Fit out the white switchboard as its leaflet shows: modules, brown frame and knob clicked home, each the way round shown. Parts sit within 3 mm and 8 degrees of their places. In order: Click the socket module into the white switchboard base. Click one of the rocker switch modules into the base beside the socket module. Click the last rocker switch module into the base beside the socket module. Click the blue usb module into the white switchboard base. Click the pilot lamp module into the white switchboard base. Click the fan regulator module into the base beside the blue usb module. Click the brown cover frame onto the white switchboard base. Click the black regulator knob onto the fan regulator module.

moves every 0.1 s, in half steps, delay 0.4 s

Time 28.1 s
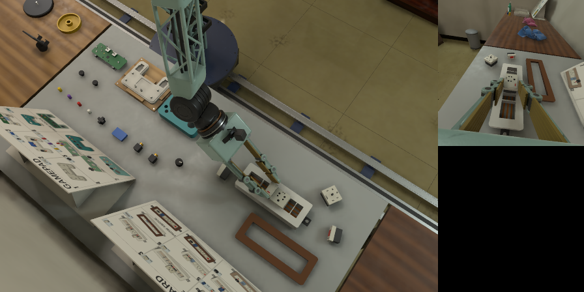C567 R531762329561564453439500421044e475599415

R500514500
R500516500
R502520500
R502522500
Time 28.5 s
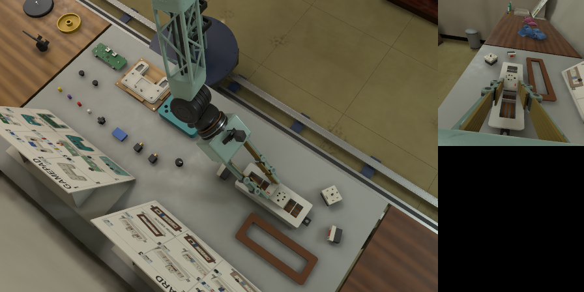C567 R530764329561564453439500421044e475601414

R502524500502500502500
R500500500500500500500
hold
hold
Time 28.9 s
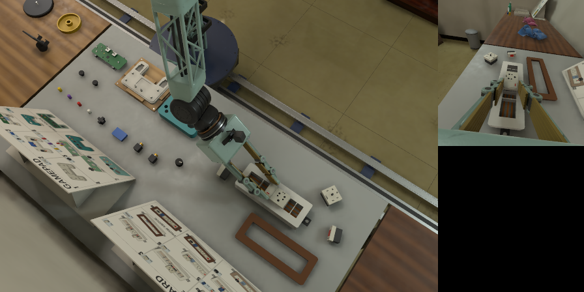C567 R530765329561563453439500421044e475602413

hold
hold
hold
hold
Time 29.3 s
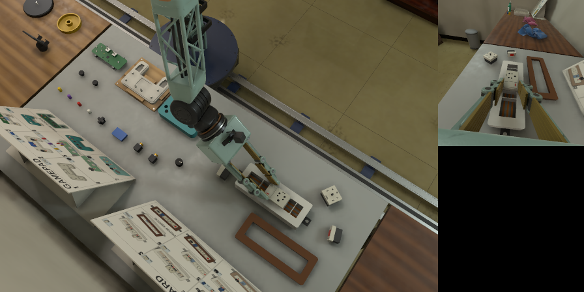C567 R530766329561564453439500421044e475603413

hold
R500498500
hold
hold
R500498500500500500515
hold
hold
R500502500
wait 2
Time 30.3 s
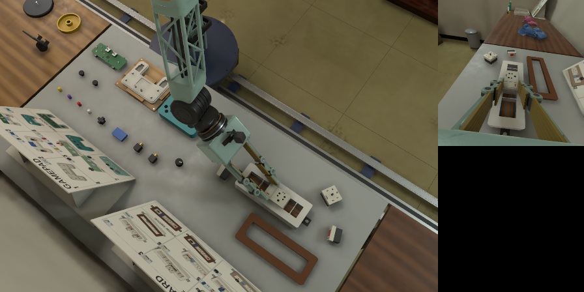C567 R530766329561564453439500421049e475603413

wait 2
R498496502
R498488502
R493476505
R487468508500498502500
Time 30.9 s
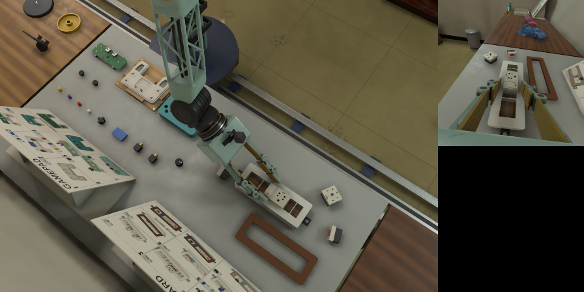C567 R530766329561564453439500421059e475603413

R474462515501496504500
R459460521503496506504
R439468534505496509500
R422474544507496509500
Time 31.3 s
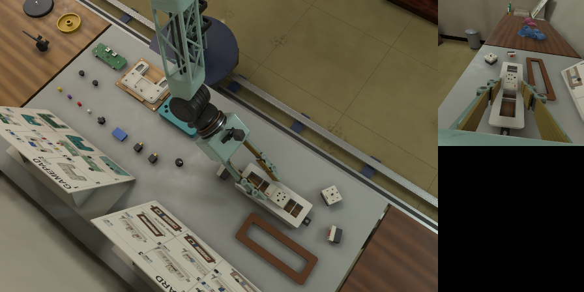C567 R530763330561564452439500421059e475601414

R406488552511496511500
R398498557513498512500
R398508557513498512500
R400516556513496512500
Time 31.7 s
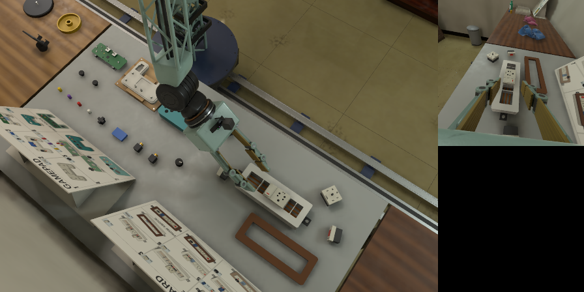C567 R519755335558567455440498420063e469591418

R417526548513496512500
R435530536511496511500
R457532523509496509500
R474528513507496507500
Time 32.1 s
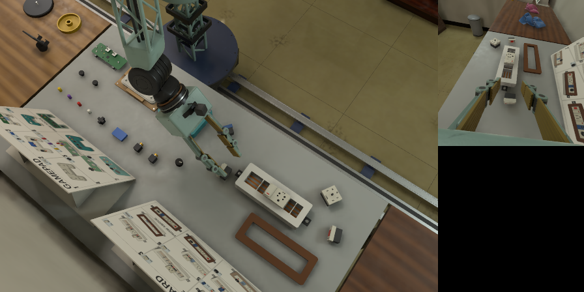C567 R498755347553574460441498419063e457582423

R489520507
R496510503
R498504502
R500502500
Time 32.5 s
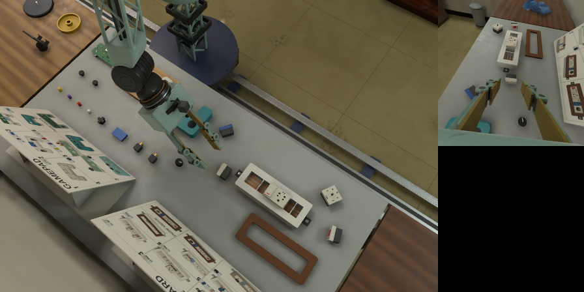C567 R486761354550579465443500418063e448582423

hold
hold
hold
hold
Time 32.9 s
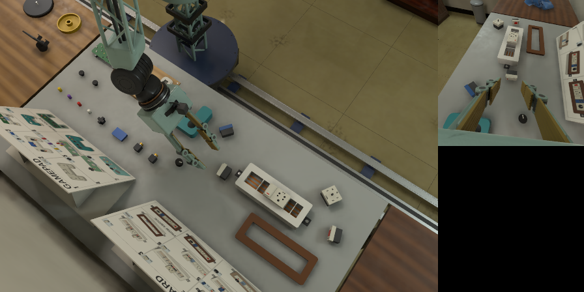C567 R485763354549580467444500417063e448584422

hold
R502504498
R506510497
R513522492502500500500
R520532486
R524538483
R524538485
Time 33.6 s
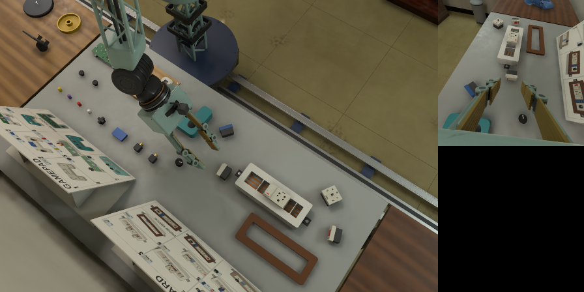C567 R485763354549580467444500417063e448584422

R518532488
R513524490
R509516493
R506508497
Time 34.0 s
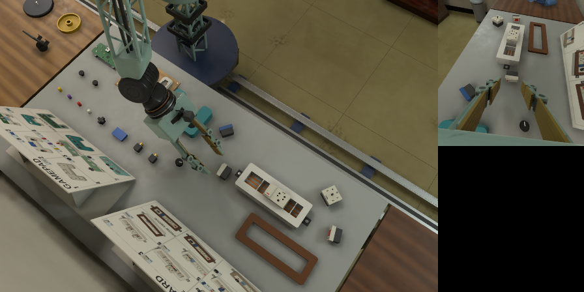C567 R489769351549581468444501417063e451590419

hold
R500500500
hold
R500500500500500502472
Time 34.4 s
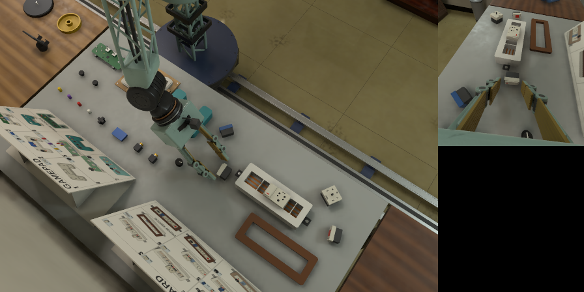C567 R492775349549581468444501417063e453595416

hold
hold
hold
hold
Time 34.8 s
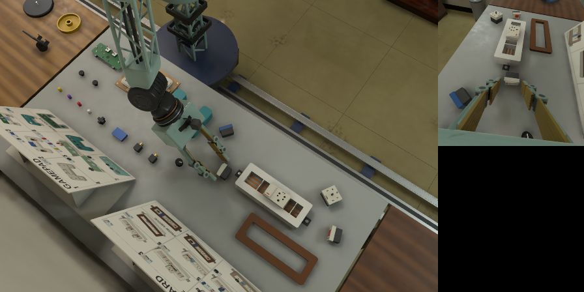C567 R493775349549581467444501417063e454595416

hold
hold
hold
R500494500500502498500
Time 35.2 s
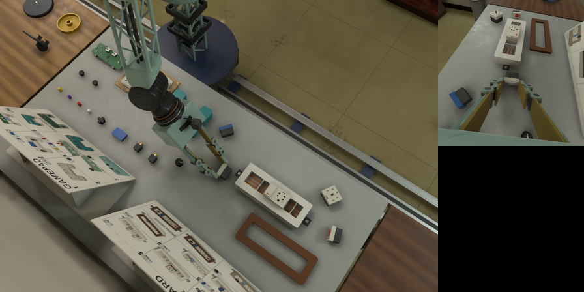C567 R493775349548581467444500417044e454595416

R500488500
R500476498505510495500
R504464497511520491500
R509456495518534484500
R515454494525546479500
R522456487530554474500
